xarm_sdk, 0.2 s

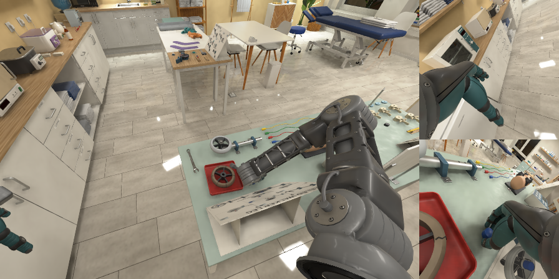R 219 -538 17, -1 0 -100, -32 -95 0, 29, tips 15 24 125, 24 68 125, 6 68 125, -10 40 66. L 600 60 390, 0 0 -100, -100 0 0, 96, tips 15 12 123, 21 -106 124, 4 -106 125, -13 -107 122. Head -60 47. Camera 200 -69 766, 35 -59 -73, -86 -51 0
right.set_servo_cartesian([219.3, -537.8, 16.8, 179.7, 0.4, -18.5])
right.set_gripper_position(253)
right.move_thumb(15.1, 24.3, 124.6)
right.move_index(23.7, 68.0, 125.5)
right.move_middle(6.0, 67.7, 125.4)
right.move_ring(-10.0, 40.3, 65.8)
left.set_servo_cartesian([599.7, 60.1, 390.5, 179.9, 0.0, -90.0])
left.set_gripper_position(850)
left.move_thumb(15.1, 12.0, 123.1)
left.move_index(21.1, -105.7, 124.2)
left.move_middle(4.0, -106.2, 125.3)
left.move_ring(-12.5, -106.9, 121.5)
head.move(-59.5, 47.0)

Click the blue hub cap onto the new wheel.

right.set_servo_cartesian([219.3, -538.1, 16.9, 179.7, 0.4, -18.5])
right.set_gripper_position(179)
right.move_thumb(15.1, 29.3, 124.6)
right.move_index(23.7, 63.1, 125.5)
right.move_middle(6.0, 62.7, 125.4)
right.move_ring(-10.0, 40.4, 65.8)
left.set_servo_cartesian([599.7, 59.9, 390.6, 179.9, 0.0, -90.0])
head.move(-59.4, 47.0)
